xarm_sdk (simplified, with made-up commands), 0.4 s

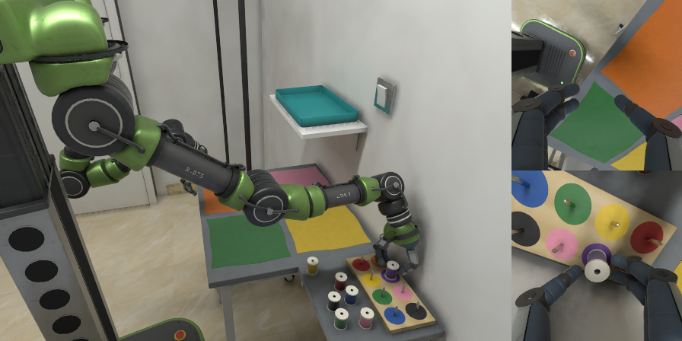R 724 -343 62, -1 1 -100, -27 96 1, 38, tips 0 -28 145, 12 27 146, -12 27 147. L 328 191 132, 0 0 -100, 94 34 0, 46, tips 0 32 146, 12 -31 147, -12 -31 147. Base. Camera 106 -830 777, 34 80 -50, 91 -41 -3
right.set_servo_cartesian([723.9, -343.2, 62.4, 179.3, -0.1, -164.6])
right.set_gripper_position(254)
right.move_thumb(0.0, -28.1, 145.5)
right.move_index(11.5, 26.6, 146.3)
right.move_middle(-11.5, 26.6, 146.5)
left.set_servo_cartesian([328.4, 190.8, 132.0, -180.0, -0.1, 110.2])
left.set_gripper_position(310)
left.move_thumb(0.0, 32.4, 145.5)
left.move_index(11.5, -30.7, 146.6)
left.move_middle(-11.5, -30.7, 146.6)
base.move(0.0, 0.0, 0.0)

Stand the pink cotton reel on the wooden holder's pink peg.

right.set_servo_cartesian([720.1, -345.5, 87.4, 179.3, -0.1, -164.6])
right.set_gripper_position(293)
right.move_thumb(0.0, -31.1, 145.5)
right.move_index(11.5, 29.6, 146.3)
right.move_middle(-11.5, 29.6, 146.5)
left.set_servo_cartesian([328.5, 190.8, 132.0, -180.0, 0.0, 110.2])
left.set_gripper_position(314)
left.move_thumb(0.0, 32.7, 145.5)
left.move_index(11.5, -31.3, 146.5)
left.move_middle(-11.5, -31.3, 146.5)
base.move(0.1, 0.0, 0.0)
